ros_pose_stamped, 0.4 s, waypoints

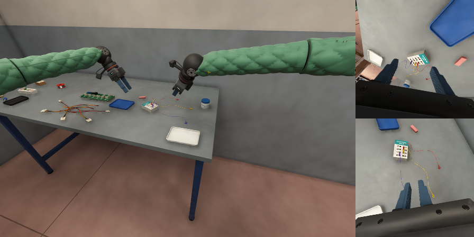R 824 116 159, 46 42 -78, 88 -31 35, 18. L 866 404 140, -8 -52 -85, 95 21 -21, 74. Camera 151 15 476, 80 11 -58, 13 -99 0
right_pose: {position: {x: 0.8242, y: 0.1156, z: 0.1586}, orientation: {x: -0.740, y: -0.587, z: -0.327, w: 0.024}}
right_gripper: {position: 0.0177}
left_pose: {position: {x: 0.8657, y: 0.4042, z: 0.1398}, orientation: {x: 0.582, y: 0.765, z: -0.241, w: 0.134}}
left_gripper: {position: 0.0740}

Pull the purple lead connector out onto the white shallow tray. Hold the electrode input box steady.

right_pose: {position: {x: 0.8180, y: 0.1819, z: 0.1193}, orientation: {x: -0.852, y: -0.357, z: -0.381, w: 0.028}}
left_pose: {position: {x: 0.8957, y: 0.3796, z: 0.1035}, orientation: {x: 0.705, y: 0.624, z: -0.294, w: 0.164}}
